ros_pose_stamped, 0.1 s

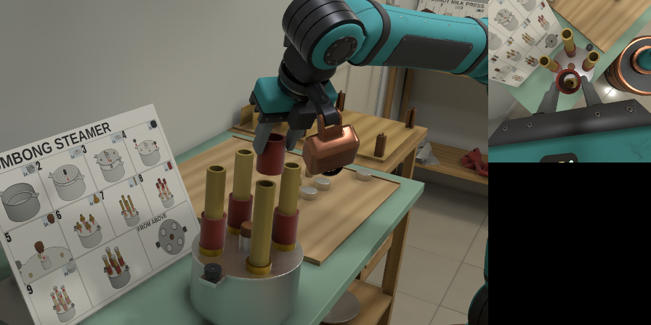R 403 581 1146, 37 -28 -88, -59 -81 1, 42. Camera -23 1442 1514, 45 -81 -39, -86 -51 7
pose: {position: {x: 0.4032, y: 0.5810, z: 1.1460}, orientation: {x: 0.924, y: -0.298, z: 0.227, w: 0.078}}
gripper: {position: 0.0418}

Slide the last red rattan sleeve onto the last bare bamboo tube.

pose: {position: {x: 0.4027, y: 0.5888, z: 1.1311}, orientation: {x: 0.926, y: -0.289, z: 0.230, w: 0.073}}
gripper: {position: 0.0323}
